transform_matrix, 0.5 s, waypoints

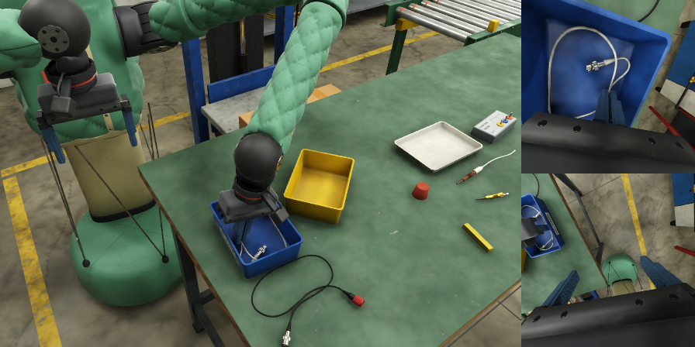R 641 31 259, 0 0 -100, 0 -100 0, 110. L 745 248 23, 1 -21 -98, 6 -98 21, 2. Camera 1246 74 680, -68 30 -67, 40 92 0
right matrix: 1.000 0.000 -0.003 0.641 0.000 -1.000 -0.003 0.031 -0.003 0.003 -1.000 0.259; gripper: 0.110
left matrix: 0.998 0.056 0.009 0.745 0.057 -0.976 -0.210 0.248 -0.003 0.210 -0.978 0.023; gripper: 0.002

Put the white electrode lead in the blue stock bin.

right matrix: 1.000 0.000 -0.002 0.640 0.000 -1.000 -0.002 0.031 -0.002 0.002 -1.000 0.260
left matrix: 0.998 0.057 0.010 0.745 0.058 -0.976 -0.210 0.248 -0.002 0.210 -0.978 0.020; gripper: 0.000
